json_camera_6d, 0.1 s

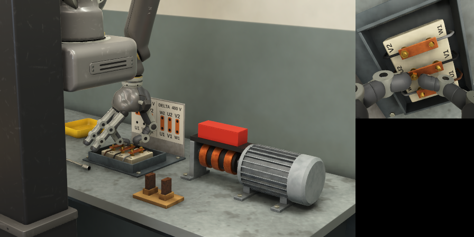R -136 75 1741, -3 97 24, -89 8 -46, 8, tips 0 -17 158, 30 124 157, 0 15 160, -30 125 157. Base. Camera 573, 1 -97 -26
{"arm": {"position": [-0.136, 0.075, 1.741], "rotation": [0.462, 0.231, -0.856, -0.886, 0.084, -0.456], "gripper": 0.008, "thumb": [0.000, -0.017, 0.158], "index": [0.030, 0.124, 0.157], "middle": [0.000, 0.015, 0.160], "ring": [-0.030, 0.125, 0.157]}, "base": [0.000, 0.000, 0.000]}

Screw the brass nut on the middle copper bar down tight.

{"arm": {"position": [-0.136, 0.075, 1.741], "rotation": [0.757, 0.173, -0.630, -0.653, 0.162, -0.740], "gripper": 0.001, "thumb": [0.000, -0.013, 0.158], "index": [0.030, 0.125, 0.157], "middle": [0.000, 0.010, 0.160], "ring": [-0.030, 0.125, 0.157]}, "base": [0.000, 0.000, 0.000]}
